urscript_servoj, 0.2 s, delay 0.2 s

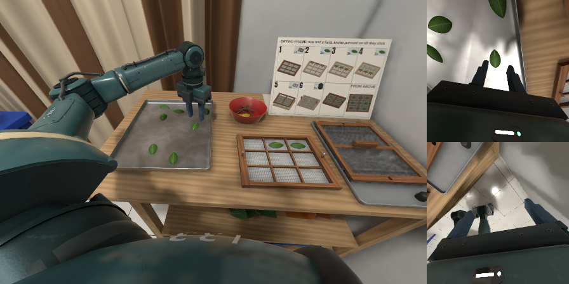R joints -27 125 24 106 118 -75 27, 418 -359 129, 0 0 -100, 0 -100 0, 110. L joints 76 59 -68 88 83 -100 28, 493 366 57, 0 0 -100, 1 -100 0, 40. Torso joints 275. Base. Head 32 44. Camera 99 44 407, 61 38 -70, 53 -85 0
servoj([-0.4745, 2.1812, 0.4143, 1.8445, 2.0641, -1.3095, 0.4783]) # right
rq_move(0) # right
servoj([1.3305, 1.0299, -1.1843, 1.5440, 1.4450, -1.7487, 0.4919]) # left
rq_move(162) # left
set_torso([0.275])
set_base([0.000, 0.000, 0.0000])
set_head([0.5576, 0.7686])

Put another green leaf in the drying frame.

servoj([1.3134, 1.0479, -1.1841, 1.5404, 1.4405, -1.7308, 0.4912]) # left
set_head([0.5549, 0.7685])
